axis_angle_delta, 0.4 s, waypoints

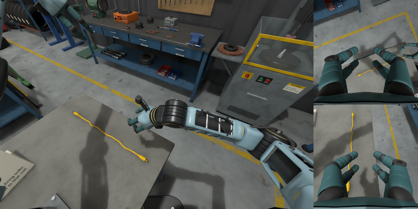R 423 85 162, 40 61 -68, 84 -55 0, 34, tips 19 -25 131, 19 25 131, -19 25 131, -19 -25 131. L 637 273 429, 29 -39 -87, -80 -60 0, 34, tips 19 25 131, 19 -25 131, -19 -25 131, -19 25 131. Base. Head 0 49. Camera 132 1 588, 66 0 -75, 0 -100 0

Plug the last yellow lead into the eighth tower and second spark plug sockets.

right position: -3.5 0.2 -2.1; rotation: -0.84 0.54 -0.01 15.5; thumb: 0.0 0.0 0.0; index: 0.0 0.0 0.0; middle: 0.0 0.0 0.0; ring: 0.0 0.0 0.0
left position: -0.5 3.2 -13.9; rotation: 0.51 0.29 -0.81 19.5; gripper: 3.4; thumb: 0.0 0.0 0.0; index: 0.0 0.0 0.0; middle: 0.0 0.1 0.0; ring: 0.0 0.0 0.0
base: 0.0 0.0 0.0
